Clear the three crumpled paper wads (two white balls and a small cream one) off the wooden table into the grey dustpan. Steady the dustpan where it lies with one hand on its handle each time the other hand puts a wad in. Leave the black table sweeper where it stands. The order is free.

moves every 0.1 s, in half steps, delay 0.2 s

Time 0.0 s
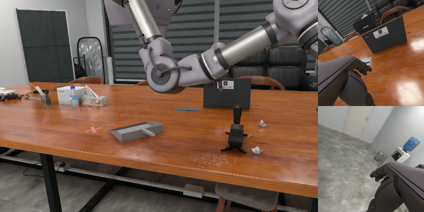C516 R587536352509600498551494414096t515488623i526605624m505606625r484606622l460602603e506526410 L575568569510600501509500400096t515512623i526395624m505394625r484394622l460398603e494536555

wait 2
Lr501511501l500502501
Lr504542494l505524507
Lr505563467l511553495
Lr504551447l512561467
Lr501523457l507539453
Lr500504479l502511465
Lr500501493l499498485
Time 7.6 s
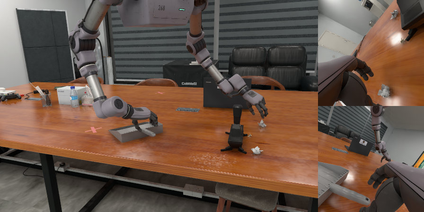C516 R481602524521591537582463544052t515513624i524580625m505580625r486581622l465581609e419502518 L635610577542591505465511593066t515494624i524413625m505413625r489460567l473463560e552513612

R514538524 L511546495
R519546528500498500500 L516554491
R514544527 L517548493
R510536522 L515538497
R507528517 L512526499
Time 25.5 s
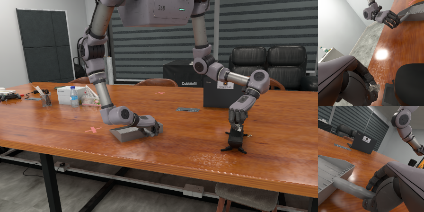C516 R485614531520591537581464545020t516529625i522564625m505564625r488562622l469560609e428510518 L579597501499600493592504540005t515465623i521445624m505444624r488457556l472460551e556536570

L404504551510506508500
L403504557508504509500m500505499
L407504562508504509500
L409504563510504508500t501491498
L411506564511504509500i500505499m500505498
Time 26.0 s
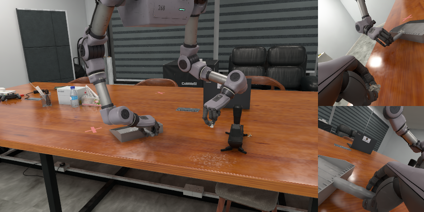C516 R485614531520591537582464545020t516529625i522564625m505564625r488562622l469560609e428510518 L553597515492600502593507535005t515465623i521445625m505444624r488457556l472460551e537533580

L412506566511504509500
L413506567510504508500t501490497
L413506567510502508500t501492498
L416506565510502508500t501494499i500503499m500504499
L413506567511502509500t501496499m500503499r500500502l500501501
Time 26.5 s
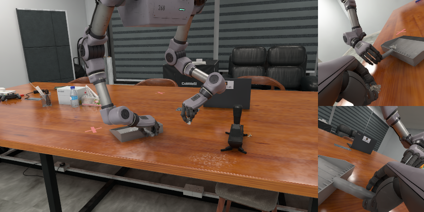C516 R485614531520591537582464545020t516529625i522564625m505564625r488562622l469560609e428510518 L530598533486598512594510532004t515465624i521446625m505445625r488457556l472460551e520525591

L414506569510502508500t500496499r500501503l500501502
L416508568512502506500t500496499i500502500r500501504l500501503
L416510568512502506500t500496499m500502499r500501503l500501503
L414512569512504506500t500497499r500501503l500501503
L415516571510504508500r500501503l500501503
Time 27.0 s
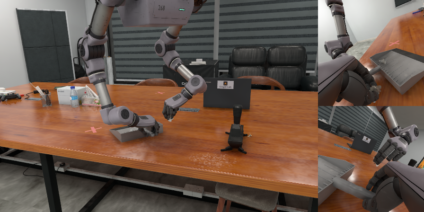C516 R485614531520591537582464545020t516529625i522564625m505564625r488562622l469560609e428510518 L507600551480596522594513532006t515467625i521445625m505445625r488458559l472461553e506514599

L416522568511502505500
L417528567509502503500r500500502l500500502
L422536559508502502500
L427548553507502500500m500502500r500500501
L442556540505502497500
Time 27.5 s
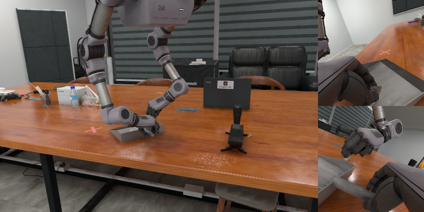C516 R485614531520591537582464545020t516529625i522564625m505564625r488562622l469560609e428510518 L485605570476592531594514531007t515468625i521446626m505445625r489459563l473462557e497504601

L462558526503500498500i500501499r500501501
L479550512503500498500
L492538506l500501501
L498520501
Li500502500
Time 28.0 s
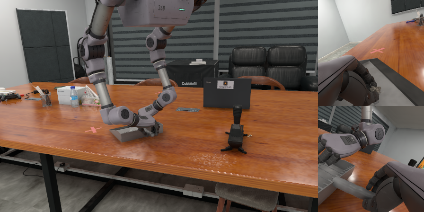C516 R485614531520591537582464545020t516529625i522564625m505564625r488562622l469560609e428510518 L472618579477590536595512531008t515468625i521445625m505445626r489460564l473462557e496508597

hold
hold
Lt500497499i500501499m500501499
L500502500t500502500i500495500m500495500r500500501
Lt500510500i501485500m500485500l500500501
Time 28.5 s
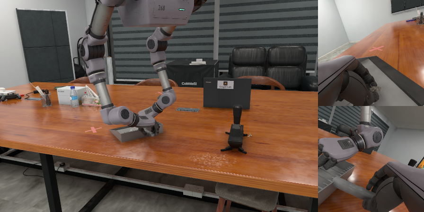C516 R485614531520591537582464545020t516529625i522564625m505564625r488562622l469560609e428510518 L472621579478590536595511530008t515468625i521445626m505445626r489460564l473463558e497509595

Lt500514500i502481500m500480500r500500502
Li502484500
hold
hold
hold
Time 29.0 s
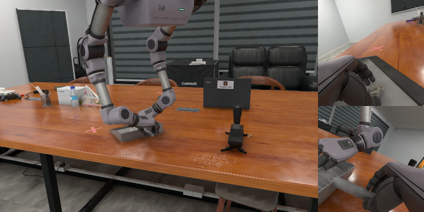C516 R485614531520591537582464545020t516529625i522564625m505564625r488562622l469560609e428510518 L472621579478590536595511530038t515480625i523427626m505426626r489460566l473463559e497510595

hold
hold
L502494499t500501500i500499500m500499500
L507478495t500504500i500496500m500496500
L513460491498498501500t500505500i500495500m500495500
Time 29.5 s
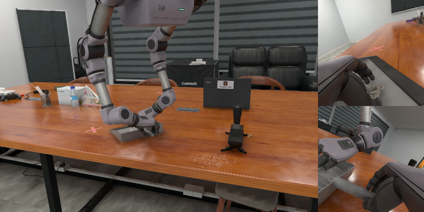C516 R485614531520591537582464545020t516529625i522564625m505564625r488562622l469560609e428510518 L472621579478590536595511530044t515483625i523424626m505424626r489460566l473463559e497509595

L530442487499494503500
L549434483499490503500t501500500i500500499m500500499
L574438480498486501500t500502500i500498500m500498500
L591450476496484501500m500498500
L602466476493484497500m500498500
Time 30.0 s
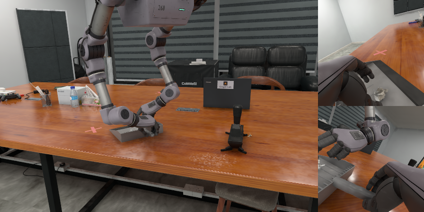C516 R485614531520591537582464545020t516529625i522564625m505564625r488562622l469560609e428510518 L478610576475590535593512534053t515487625i524420625m505419626r489460566l473463559e496503601

L607478475494484495500
L608486477492486491500
L608492477490486490500
L609494478493486490500
L612496479493484490500
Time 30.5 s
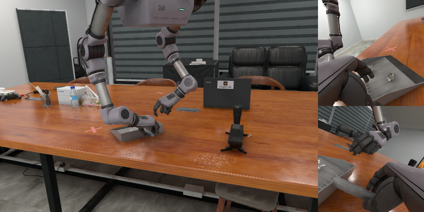C516 R485614531520591537582464545020t516529625i522564625m505564625r488562622l469560609e428510518 L503601570474593526588512546056t515489625i524418626m505418625r489460566l473463559e511504612

L610496480492484488500
L608498484492484488500
Rt500511497m500499500 L610498483495484489500
L611496482495482489500
L607496482495482489500
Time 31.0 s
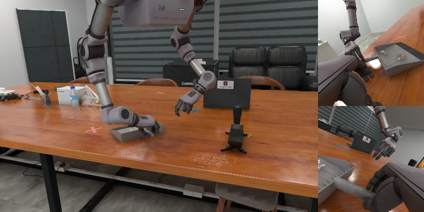C516 R485614531520591537582464545020t516529625i522564625m505564625r488562622l469560609e428510518 L532600564480597516582508557056t515489625i524418626m505418625r489460566l473463559e532506618

L608496484494480487500
L611496484494480487500
L609496485495480486500
L611496484495478486500
L608496484494478487500
